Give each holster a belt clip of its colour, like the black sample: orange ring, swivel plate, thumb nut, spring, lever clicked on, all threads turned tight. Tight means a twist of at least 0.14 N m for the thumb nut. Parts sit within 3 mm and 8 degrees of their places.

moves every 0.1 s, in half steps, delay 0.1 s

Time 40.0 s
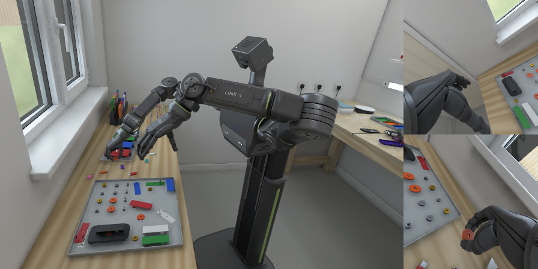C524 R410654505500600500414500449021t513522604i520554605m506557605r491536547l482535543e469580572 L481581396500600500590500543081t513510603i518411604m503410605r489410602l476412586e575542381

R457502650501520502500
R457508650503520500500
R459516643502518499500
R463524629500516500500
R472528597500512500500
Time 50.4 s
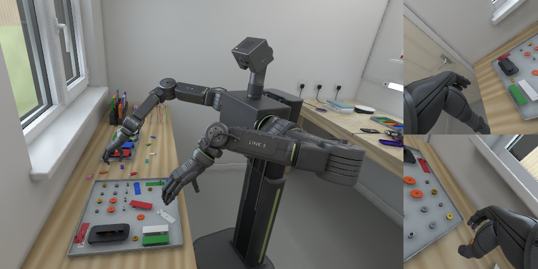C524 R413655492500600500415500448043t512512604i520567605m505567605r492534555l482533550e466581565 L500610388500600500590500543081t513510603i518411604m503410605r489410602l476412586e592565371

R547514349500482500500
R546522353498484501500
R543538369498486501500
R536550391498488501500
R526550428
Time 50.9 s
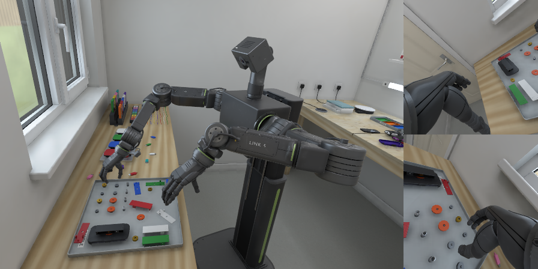C524 R422659462500600500421501438043t512512604i520567605m505567605r492534555l482533550e462583542 L500610388500600500590500543081t513510603i518411604m503410605r489410602l476412586e593565371

R514542461498494501500
R507526486 L501498504
hold
hold
hold
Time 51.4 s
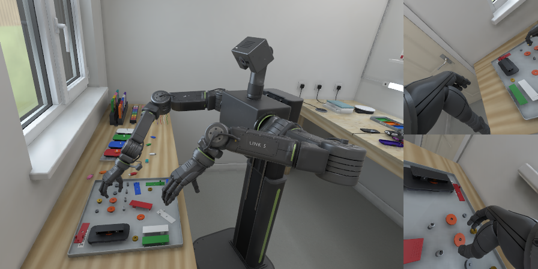C524 R425666452500600500424500435043t512512604i520567605m505567605r492534555l482533550e463589532 L500610388500600500590500543081t513510603i518411604m503410605r489410602l476412586e593565371

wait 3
R500498506
hold
R500500506
hold
hold
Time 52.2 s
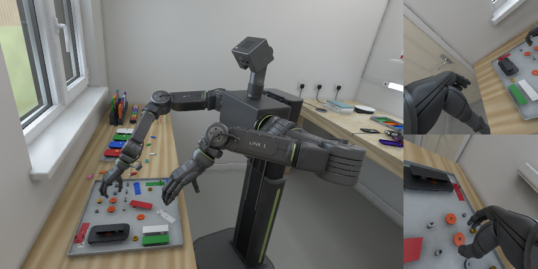C524 R424667452500600500424500435043t512512604i520567605m505567605r492534555l482533550e463589532 L500610388500600500590500543081t513510603i518411604m503410605r489410602l476412586e593565371

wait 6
R501506502
R504516502
R504530502
R504538502499500498500
R504538502
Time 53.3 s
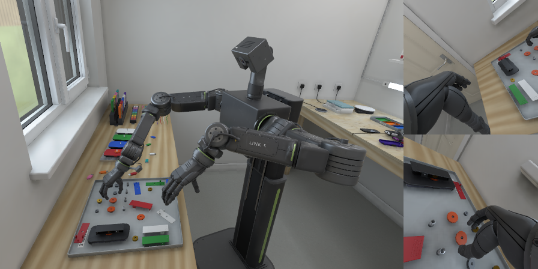C524 R425670452500600500424500435043t512512604i520567605m505567605r492534555l482533550e463591532 L500610388500600500590500543081t513510603i518411604m503410605r489410602l476412586e593565371

R501532502
R501522502
R501514502
hold
hold
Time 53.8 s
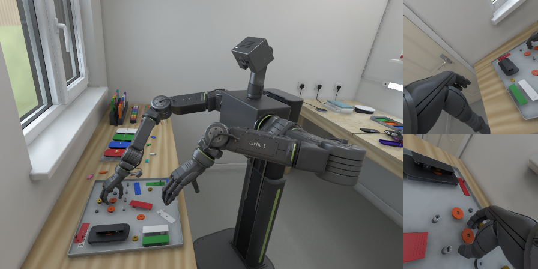C524 R425675452501600500424500435043t512512604i520567605m505567605r492534555l482533550e464595530 L500610388500600500590500543081t513510603i518411604m503410605r489410602l476412586e593565371

hold
Rt500503500i500498500m500497500
Rt500505500i500495500m500495500
Rt500505500m500495500
Rt500504500i500495500m500495500
Rt500504500i500495500m500495500
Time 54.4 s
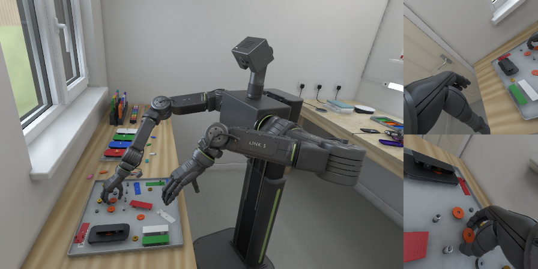C524 R425676452500600500424500435034t512516604i520563605m505562605r492534555l482533550e464595530 L500610388500600500590500543081t513510603i518411604m503410605r489410602l476412586e593565371

Rt500504500i500496500m500495500
Rt500504500i500496500m500495500
Rt500504500i500496500m501500500
Rt500504500i500496500
Rt500499500i500495500
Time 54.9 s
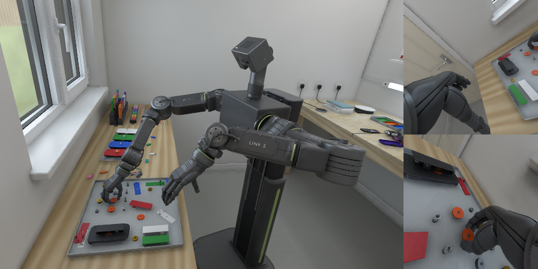C524 R425676452500600500424500435024t512521605i520556605m505559606r492534555l482533550e464595530 L500610388500600500590500543081t513510603i518411604m503410605r489410602l476412586e593565371

Rt501503499i500499499m500495498
Rt501508498i500497499m499493498r500500498l501500498
hold
R503494503i499497499r500500498
R501486504i499497499r500500498l501500498
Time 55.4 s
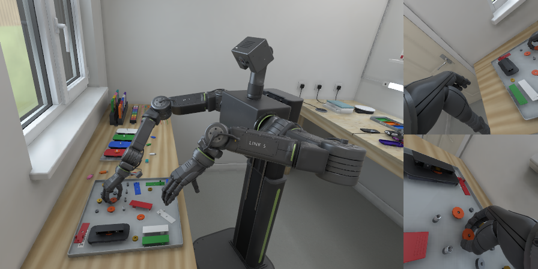C524 R425676452500600500424500435022t513522604i520555605m505558605r492534554l482533548e464595530 L500610388500600500590500543081t513510603i518411604m503410605r489410602l476412586e593565371

R501474504t500507498r500500498
R503462503t500508498r500500498l500500498
R501442502r500500498l500500498
R501426502t499508498r500500498
R501420502i500496499r500500498l500501498
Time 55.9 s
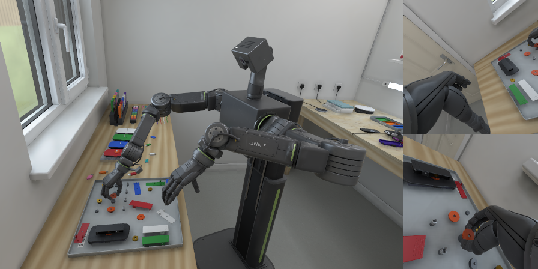C524 R425669452500600499424500435021t513522604i520555605m505558605r492534551l482533545e463592532 L500610388500600500590500543081t513510603i518411604m503410605r489410602l476412586e593565371

R501426502t499509498r500500498
R501448502t500509498m500494498r500501498
Rl500501499
R503490503
Rt500510498r500501499
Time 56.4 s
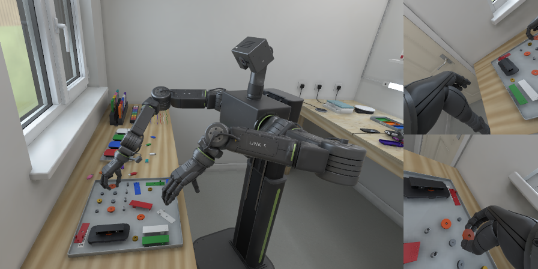C524 R425658452500600499424500435021t512522604i520554605m505558605r492535548l482534543e462584535 L500610388500600500590500543081t513510603i518411604m503410605r489410602l476412586e593565371

Rm500493498
hold
R497494515501502502500t500511497
R493486538501506502500
R484480571501512502500
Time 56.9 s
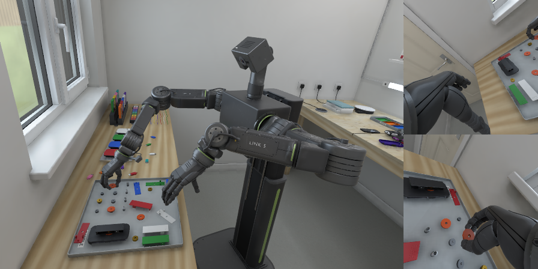C524 R424657453500600500424500435021t512522604i520554605m505558605r492536547l482535543e462584535 L500610388500600500590500543081t513510603i518411604m503410605r489410602l476412586e593565371

R477480609500520500500e501478584
R471484635500524500500e505480601
R468488651500526500500e511482609
R467492655502526499500
R467496655502528499500
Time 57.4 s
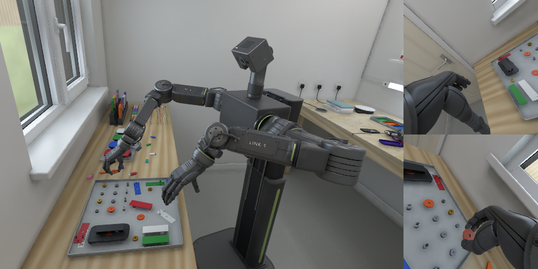C524 R419654476499600500415499447021t512523604i520554605m505558606r492536547l482535543e463580552 L500610388500600500590500543081t513510603i518411604m503410605r489410602l476412586e593565371

R467498655502528499500
R467500655500528500500
R467500655500526500500
R467500655500526500500
R467498655502528499500
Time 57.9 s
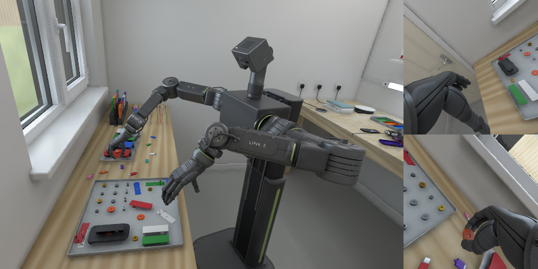C524 R412654508500600500407500464021t512523604i520554605m505558606r492536547l482535543e470580574 L500610388500600500590500543081t513510603i518411604m503410605r489410602l476412586e593565371

R467498655502528499500e544502570
R467498655501528502500e545498562
R467498655501528502500e542500556
R467500652501528502500
R467498652500528500500
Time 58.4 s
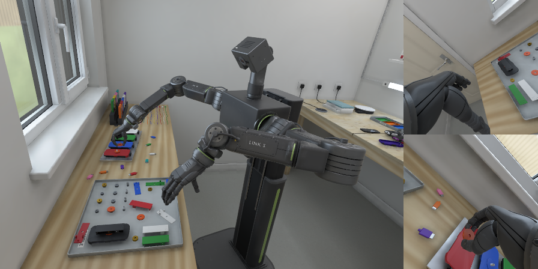C524 R405654540500600500401500483021t512523604i520554605m505558606r492536547l482535543e480581589 L500610388500600500590500543081t513510603i518411604m503410605r489410602l476412586e592565371

R465500653500526500500
R467500655500526500500
R467502655503528500500
R468508654503528500500
R469518645501526502500
